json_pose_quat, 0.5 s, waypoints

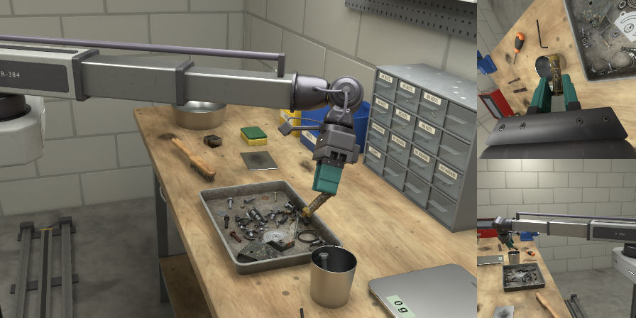R 674 -485 182, -36 -39 -85, 19 86 -48, 22. Base. Camera 232 -1241 621, 30 86 -41, 95 -32 2
{"arm": {"position": [0.674, -0.485, 0.182], "rotation": [0.156, -0.140, -0.950, 0.230], "gripper": 0.022}, "base": [0.000, 0.000, 0.000]}

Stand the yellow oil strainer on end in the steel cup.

{"arm": {"position": [0.661, -0.540, 0.170], "rotation": [-0.030, -0.413, -0.885, 0.214], "gripper": 0.020}, "base": [0.000, -0.001, 0.000]}
